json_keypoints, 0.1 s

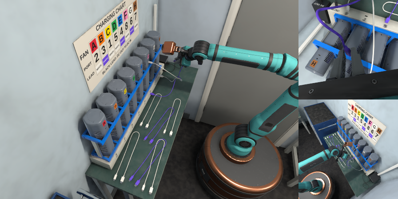R 642 28 1101, 66 -25 -71, -29 79 -55, 13. Camera 308 947 1833, 33 -57 -75, -87 -50 0
{"arm": {"points": [563.7, 57.8, 1186.0, 647.2, 14.7, 1109.5, 637.8, 40.4, 1091.7]}}

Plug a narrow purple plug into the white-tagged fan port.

{"arm": {"points": [634.9, 64.6, 1183.6, 713.5, 6.5, 1113.2, 710.5, 21.6, 1100.3]}}
